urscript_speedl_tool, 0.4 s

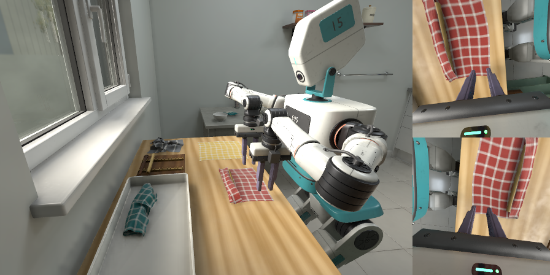R 183 438 880, -2 100 -9, -99 -2 -10, 31. L 203 437 679, -3 100 8, 99 3 10, 31. Base. Camera 485, -1 34 94, 100 1 0

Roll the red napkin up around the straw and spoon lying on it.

speedl(in_tool([-0.003, -0.035, 0.041, 0.04, 0.00, 0.00]), a=5) # right
rq_move(193) # right
speedl(in_tool([-0.003, 0.031, 0.041, -0.03, 0.00, 0.00]), a=5) # left
rq_move(193) # left
set_base([0.000, 0.000, 0.000])
